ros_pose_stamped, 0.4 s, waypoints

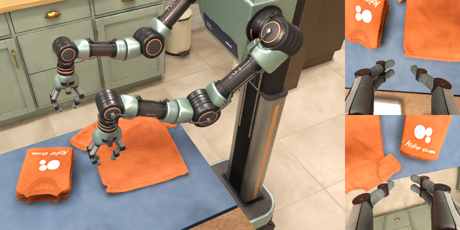R 666 -149 192, 15 4 -99, 99 -8 15, 34, tips 0 -26 145, 12 25 147, -12 25 147. L 612 150 192, 13 -8 -99, -99 7 -14, 34, tips 0 26 146, 12 -25 147, -12 -25 147. Base. Camera 768 993 1162, -31 -66 -68, -91 42 1
right_pose: {position: {x: 0.6657, y: -0.1489, z: 0.1917}, orientation: {x: 0.731, y: 0.678, z: 0.069, w: 0.039}}
right_gripper: {position: 0.0342}
right_thumb: {thumb_x: 0.0000, thumb_y: -0.0263, thumb_z: 0.1451}
right_index: {index_x: 0.0115, index_y: 0.0251, index_z: 0.1465}
right_middle: {middle_x: -0.0115, middle_y: 0.0250, middle_z: 0.1467}
left_pose: {position: {x: 0.6123, y: 0.1505, z: 0.1923}, orientation: {x: -0.676, y: 0.733, z: -0.075, w: 0.020}}
left_gripper: {position: 0.0340}
left_thumb: {thumb_x: 0.0000, thumb_y: 0.0262, thumb_z: 0.1459}
left_index: {index_x: 0.0115, index_y: -0.0248, index_z: 0.1467}
left_middle: {middle_x: -0.0115, middle_y: -0.0249, middle_z: 0.1466}
base: {forward: 0.0000, left: 0.0000, turn_left: 0.000}

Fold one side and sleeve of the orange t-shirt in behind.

right_pose: {position: {x: 0.6654, y: -0.1491, z: 0.0899}, orientation: {x: 0.731, y: 0.678, z: 0.069, w: 0.039}}
right_thumb: {thumb_x: 0.0000, thumb_y: -0.0264, thumb_z: 0.1451}
right_index: {index_x: 0.0115, index_y: 0.0252, index_z: 0.1465}
right_middle: {middle_x: -0.0115, middle_y: 0.0251, middle_z: 0.1466}
left_pose: {position: {x: 0.6122, y: 0.1505, z: 0.0895}, orientation: {x: -0.676, y: 0.733, z: -0.075, w: 0.020}}
left_thumb: {thumb_x: 0.0000, thumb_y: 0.0255, thumb_z: 0.1459}
left_index: {index_x: 0.0115, index_y: -0.0249, index_z: 0.1467}
left_middle: {middle_x: -0.0115, middle_y: -0.0250, middle_z: 0.1465}
base: {forward: 0.0000, left: -0.0001, turn_left: 0.000}
